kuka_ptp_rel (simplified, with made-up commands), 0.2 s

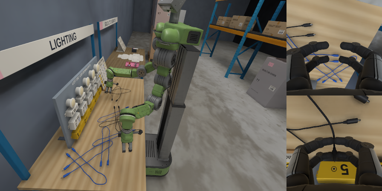R joints 4 -6 48 47 151 98 52, 537 -230 843, 12 0 -99, -6 100 -1, 0, tips 19 -7 131, 18 7 131, -18 12 130, -18 -12 129. L joints 57 -14 33 91 57 -144 -80, 273 489 918, 0 -1 -100, -17 98 -1, 22, tips 18 19 130, 18 -19 131, -18 -19 131, -18 19 131. Torso joints 820. Base. Camera 239 1014 1636, -5 -84 -54, -100 0 10

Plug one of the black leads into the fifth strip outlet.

R: PTP_REL {A1 -0.33, A2 5.37, A3 -3.76, A4 -3.26, A5 1.35, A6 -2.64, A7 3.16}
R: GRIP(0.4)
L: PTP_REL {A1 0.25, A2 -0.11, A3 0.03, A4 0.14, A5 0.12, A6 -0.05, A7 -0.18}
L: GRIP(22.3)
